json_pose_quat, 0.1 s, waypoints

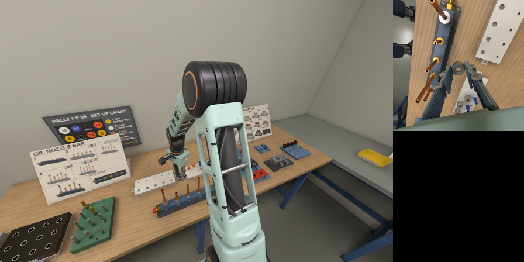R 463 14 143, 1 0 -100, 85 53 1, 31. Base. Camera 2 102 740, 77 -31 -55, -37 -93 0
{"arm": {"position": [0.463, 0.014, 0.143], "rotation": [0.004, 0.484, 0.875, 0.001], "gripper": 0.031}, "base": [0.000, 0.000, 0.000]}

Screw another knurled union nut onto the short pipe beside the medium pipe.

{"arm": {"position": [0.414, 0.049, 0.154], "rotation": [-0.001, 0.168, 0.986, 0.001], "gripper": 0.000}}
